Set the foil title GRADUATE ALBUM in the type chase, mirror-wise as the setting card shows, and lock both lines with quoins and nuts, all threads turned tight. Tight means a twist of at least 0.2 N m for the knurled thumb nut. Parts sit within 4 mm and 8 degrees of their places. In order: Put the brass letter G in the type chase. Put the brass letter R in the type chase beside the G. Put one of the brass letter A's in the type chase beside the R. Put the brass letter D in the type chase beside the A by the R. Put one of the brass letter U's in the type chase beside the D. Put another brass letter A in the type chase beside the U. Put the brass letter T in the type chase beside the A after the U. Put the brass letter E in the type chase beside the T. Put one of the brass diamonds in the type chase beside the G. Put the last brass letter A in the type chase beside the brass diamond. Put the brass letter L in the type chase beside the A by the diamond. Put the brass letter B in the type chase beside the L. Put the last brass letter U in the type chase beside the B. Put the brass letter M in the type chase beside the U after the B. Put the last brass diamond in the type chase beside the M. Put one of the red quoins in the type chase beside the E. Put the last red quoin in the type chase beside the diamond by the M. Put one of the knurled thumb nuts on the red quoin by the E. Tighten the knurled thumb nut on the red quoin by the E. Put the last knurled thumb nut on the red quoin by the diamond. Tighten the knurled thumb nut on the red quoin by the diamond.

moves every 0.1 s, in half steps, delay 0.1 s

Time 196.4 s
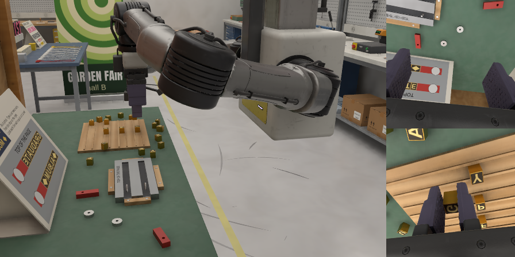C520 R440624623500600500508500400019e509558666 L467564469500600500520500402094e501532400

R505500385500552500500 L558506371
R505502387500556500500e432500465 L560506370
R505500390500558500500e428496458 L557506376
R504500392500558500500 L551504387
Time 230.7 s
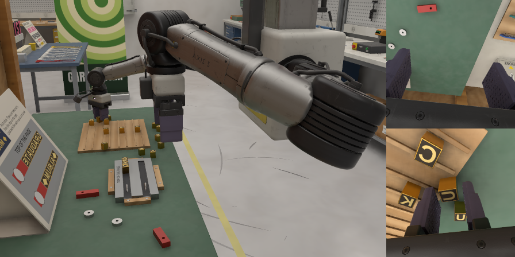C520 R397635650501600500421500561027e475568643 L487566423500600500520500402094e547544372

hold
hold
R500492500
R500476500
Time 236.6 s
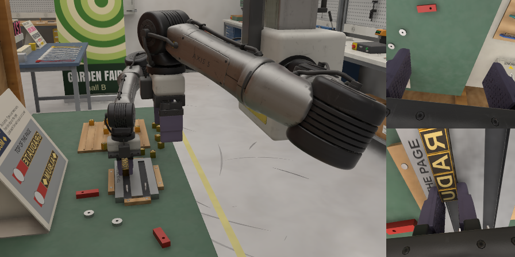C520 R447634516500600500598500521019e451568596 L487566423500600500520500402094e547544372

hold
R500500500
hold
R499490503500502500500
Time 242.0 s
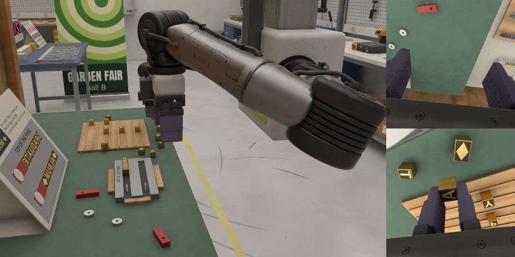C520 R453625629500600501504501400019e522557670 L487566423500600500520500402094e547544372

R495496372499454498500e415510474
R495498372499448498500e408506467
R494498375498444501500e404506455
R496500378498442501500e405506450
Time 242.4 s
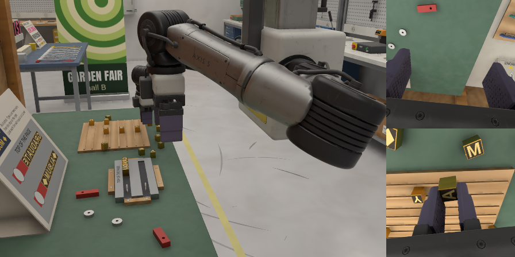C520 R452624598500600501544501410019e500559662 L487566423500600500520500402094e547544372

R497500380499442498500e401504438
R497500380499442498500
R495500381500440500500
R495498381498440501500
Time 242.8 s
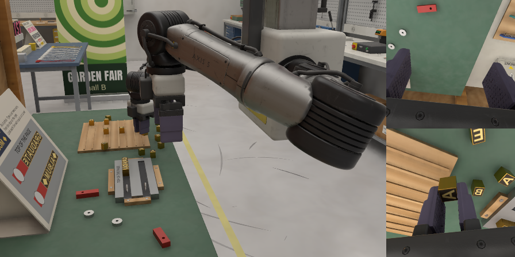C520 R451624575500600500574500433019e484560651 L487566423500600500520500402094e547544372

R498500382498440501500e418500411
R497500380500442500500
R494498379500444500500
R495498377499446498500
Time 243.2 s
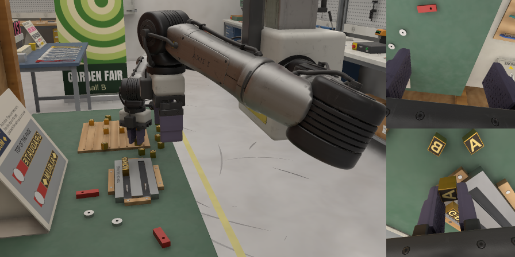C520 R450624549500600501596500472019e465561631 L487566423500600500520500402094e547544372

R497500376499448498500
R497502376498454501500e455502379
R495502381498460501500
R497506405498470501500
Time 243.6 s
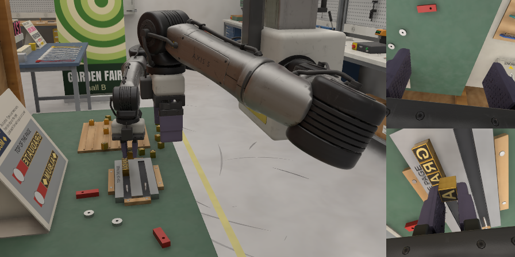C520 R449624523500600500600500509019e453563606 L487566423500600500520500402094e547544372

R498514439500482500500
R498516471500492500500
hold
hold
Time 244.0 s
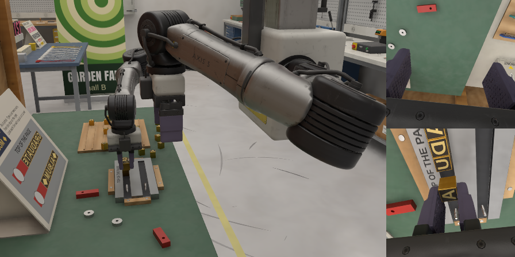C520 R449627511501600500598499521019e449565591 L487566423500600500520500402094e547544372

hold
hold
R498500501
R494502501501502502500
R496510500
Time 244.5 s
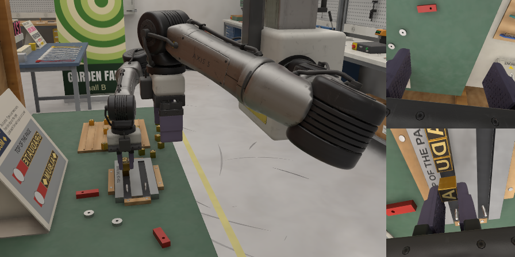C520 R448627511500600500598500521019e450565591 L487566423500600500520500402094e547544372

R498518501
R500524500
R500524500
R500518500
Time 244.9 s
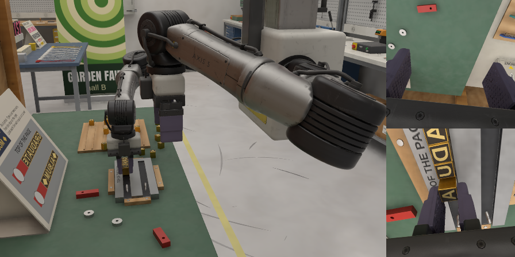C520 R448631511500600500598500520019e450567591 L487566423500600500520500402094e547544372

R499512503
R499508503
R500506504
R500504504
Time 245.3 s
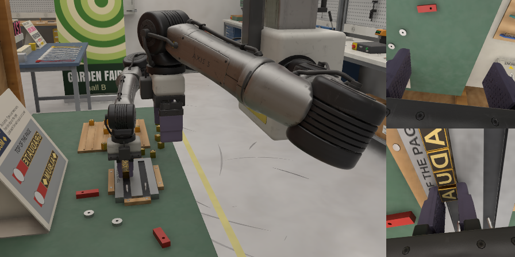C520 R448634512500600500598500520019e450569591 L487566423500600500520500402094e547544372

R498502505
hold
R499500503500500500500
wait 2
R499500503500500500514
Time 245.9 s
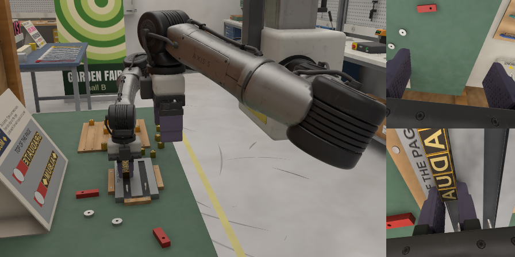C520 R448634512500600500598500521019e450569592 L487566423500600500520500402094e547544372

hold
hold
hold
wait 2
R498490501
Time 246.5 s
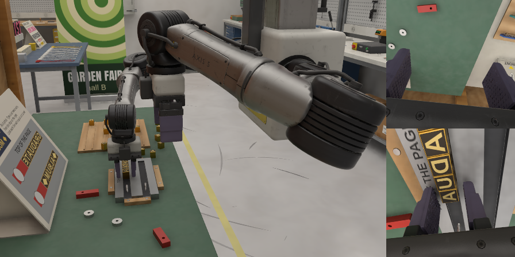C520 R448634512500600500598500520033e450569592 L487566423500600500520500402094e547544372

R500474504
R503468530500494500500
R506472572500486500500e511472574
R510480611500480500500e525474605
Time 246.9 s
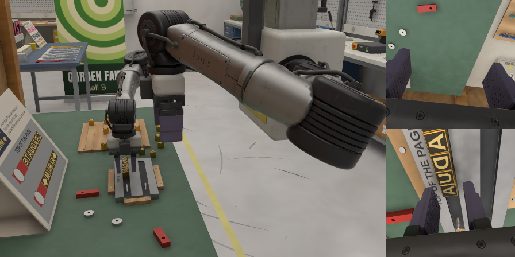C520 R448630515500600500598500522033e450567595 L487566423500600500520500402094e547544372

R512490633502474499500e539482623
R513498637502468499500e552484629
R513500637500464500500e565484629
R514502639500462500500e578484628
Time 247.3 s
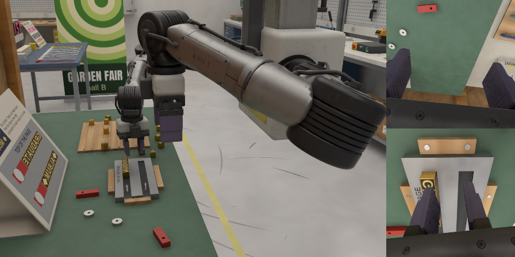C520 R451627541500600500592500540033e458562620 L487566423500600500520500402094e547544372

R514500639502462499500
R513500635502460499500
R513502635500460500500
R513502635500460500500
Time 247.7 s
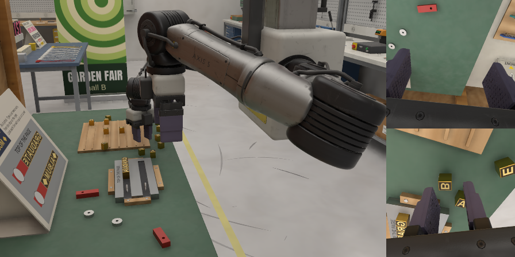C520 R454627571500600500576500565033e478559646 L487566423500600500520500402094e547544372

R514500636502458499500
R512500636502458499500
R512500636502460499500
R513500637500462500500
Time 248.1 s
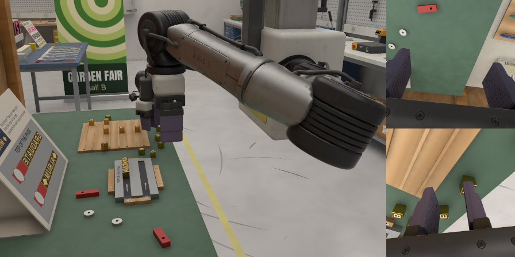C520 R457627601500600500553500585033e504559664 L487566423500600500520500402094e547544372

R514500639500466500500
R513500635502470499500e596500520
R511502627503474501500e580506512
R509506603501480502500
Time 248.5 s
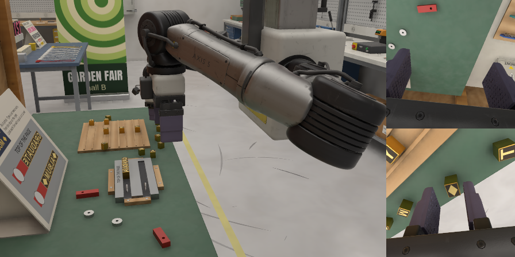C520 R460627630501600500530500595033e527558671 L487566423500600500520500402094e547544372

R506512568500488500500
R501512534502494499500
R500506512
hold
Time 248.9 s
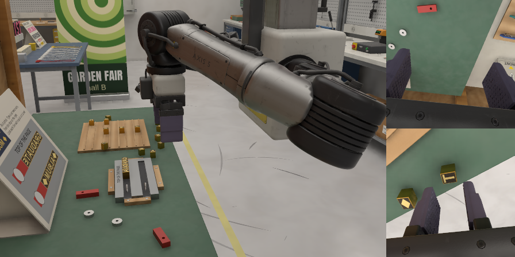C520 R462629647501600500520500598033e535559672 L487566423500600500520500402094e547544372

hold
hold
R499508498
R499516498
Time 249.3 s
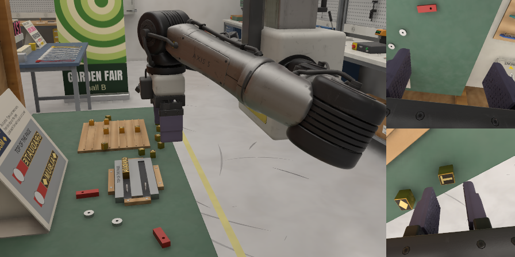C520 R462629647501600500520500598033e535559672 L487566423500600500520500402094e547544372

R501526497498498501500
R501534497
R501530497
R499520498
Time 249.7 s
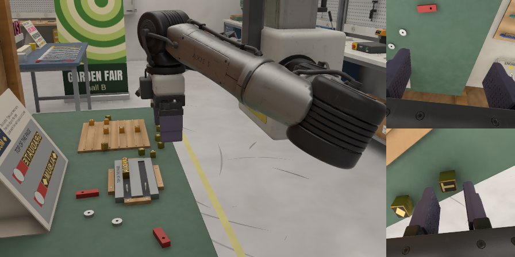C520 R462635646500600500519500598033e533558672 L487566423500600500520500402094e547544372

R499510498
hold
hold
hold
R500500500500500500477
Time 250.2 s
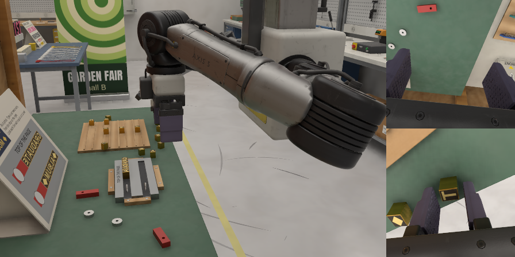C520 R462637646500600500519500598033e532558671 L487566423500600500520500402094e547544372

hold
hold
hold
hold
hold
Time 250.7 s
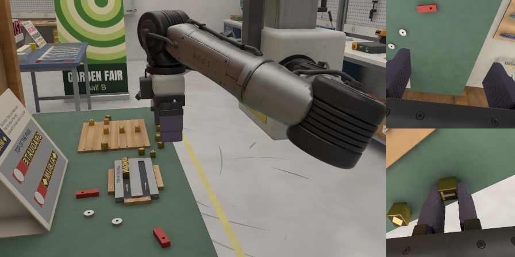C520 R462637646500600500519500598020e532558671 L487566423500600500520500402094e547544372

R500490500
R500472500
R499454494500502500500
R497440483500504500500
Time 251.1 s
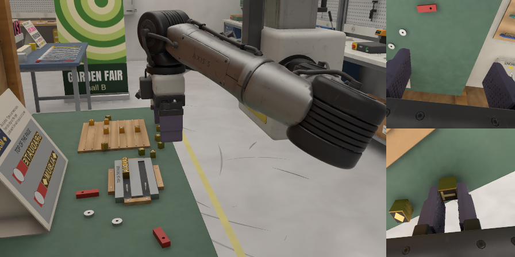C520 R462635646500600500519500598019e533558672 L487566423500600500520500402094e547544372

R495446450500508500500
R492468408500516500500
R490488375502524499500
R486496361500528500500
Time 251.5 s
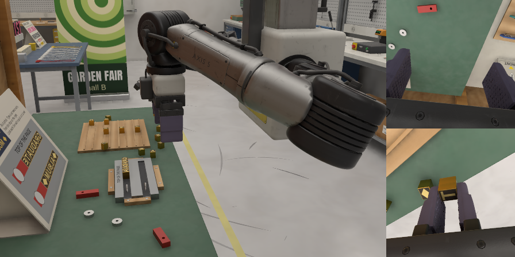C520 R460624632500600500528500596019e526558671 L487566423500600500520500402094e547544372

R487500358500532500500
R488502360500536500500
R488500360498538501500e377498452
R489500362498538501500e375494437
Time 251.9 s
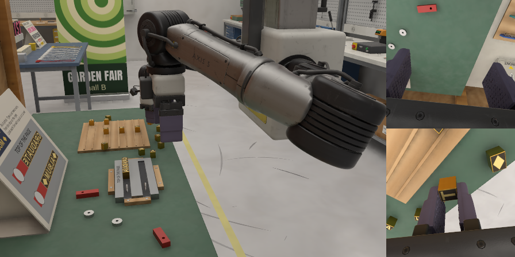C520 R458624605500600501548499588019e508558666 L487566423500600500520500402094e547544372

R488498364500540500500e374494422
R488500364499542498500
R487500363497542499500
R489500362498540501500
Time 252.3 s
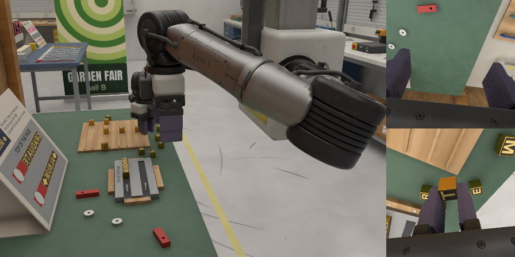C520 R455624575500600501571499570019e481558650 L487566423500600500520500402094e547544372

R489500362500538500500
R486500361500538500500e417510372
R486500361498536501500e430508367
R488500360498534501500e443506365
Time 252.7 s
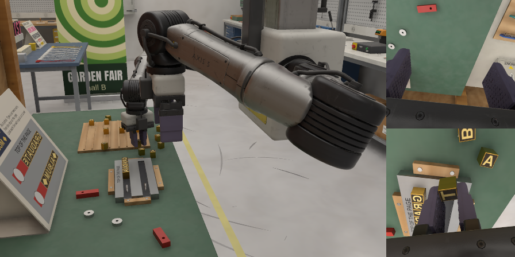C520 R452624545500600501588499547019e460560624 L487566423500600500520500402094e547544372

R489502366500530500500
R489504373500526500500
R490510396498518501500
R493518435498510501500
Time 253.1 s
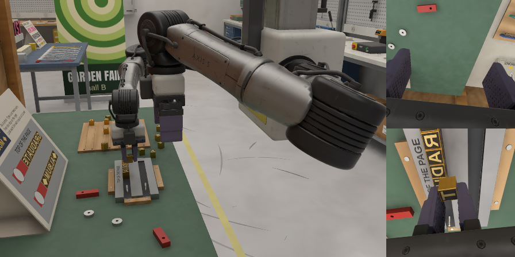C520 R450625516501600501597499525019e450562595 L487566423500600500520500402094e547544372

R496518472498506501500
R499508494
hold
hold
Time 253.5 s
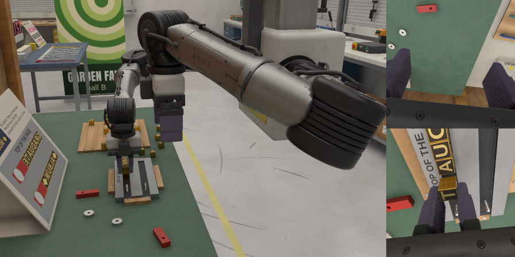C520 R449628507500600500598500520019e449565587 L487566423500600500520500402094e547544372

R498500501
hold
hold
R498500501
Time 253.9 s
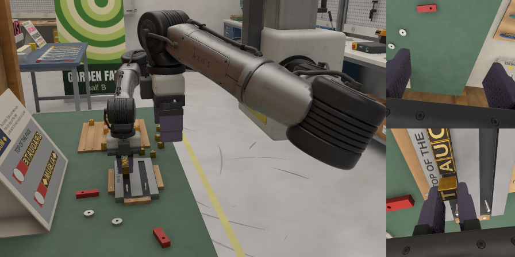C520 R449628507500600500598500520019e449565587 L487566423500600500520500402094e547544372

hold
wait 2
R502506499
R502514499
R502520499
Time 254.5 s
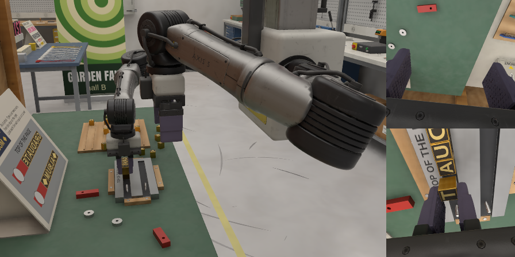C520 R449629507500600500598500520019e449566587 L487566423500600500520500402094e547544372

R500522500
R500520500
R500514500
R499508503
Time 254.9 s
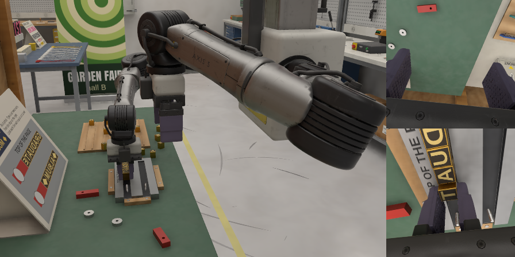C520 R449633507500600500598500520019e449568586 L487566423500600500520500402094e547544372

R498506505
R498504505
R500500504
R500500504
